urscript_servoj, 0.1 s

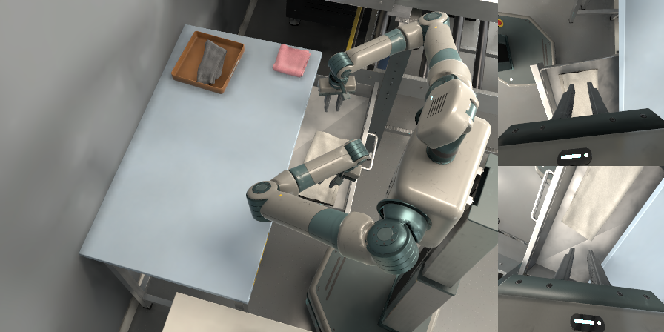R joints 34 66 -55 122 61 -85 110, 440 -386 916, 3 -1 -100, 86 51 2, 32. L joints 62 -4 -110 116 46 -99 45, 339 -99 884, 27 5 -96, 95 17 27, 32. Torso joints 859. Base. Camera 142 761 2609, 24 -41 -88, -89 -45 -4
servoj([0.5856, 1.1523, -0.9653, 2.1361, 1.0667, -1.4830, 1.9213]) # right
rq_move(191) # right
servoj([1.0843, -0.0687, -1.9243, 2.0273, 0.8012, -1.7266, 0.7896]) # left
rq_move(192) # left
set_torso([0.859])
set_base([0.000, 0.000, 0.0000])

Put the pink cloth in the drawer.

servoj([0.7206, 1.0910, -0.9859, 1.9119, 1.1237, -1.5225, 1.4337]) # right
servoj([1.1084, -0.0344, -1.9074, 2.0842, 0.8210, -1.7468, 0.7955]) # left
